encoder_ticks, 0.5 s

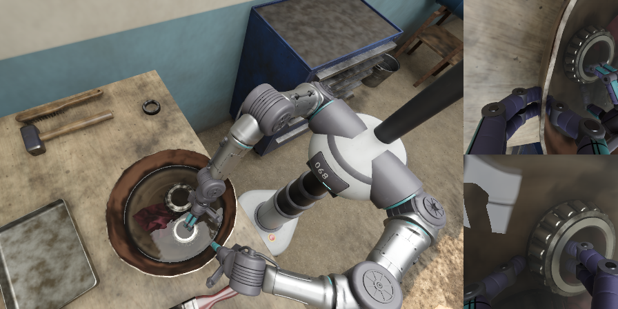R joints 122 -3 9 86 25 -11 -37, 453 -95 24, 40 22 -89, 85 27 45, 30, tips 0 -21 96, 8 21 97, -8 20 97. L joints 98 13 75 62 116 62 -36, 442 5 80, 9 -39 -91, 19 -89 40, 0, tips 0 5 95, 8 -3 96, -8 -4 96. Torso joints 355. Camera 505 15 710, -35 -31 -88, -84 53 14
3433,2015,2145,3029,2333,1920,1628,30,0,-21,96,8,21,97,-8,20,97,3158,2197,2903,2748,3373,2755,1643,0,0,5,95,8,-3,96,-8,-4,96,355

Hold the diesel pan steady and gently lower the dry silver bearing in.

3475,2014,2144,3051,2334,1907,1635,28,0,-20,96,8,20,97,-8,20,97,3159,2198,2904,2749,3374,2755,1643,0,0,4,95,8,-2,96,-8,-3,96,355
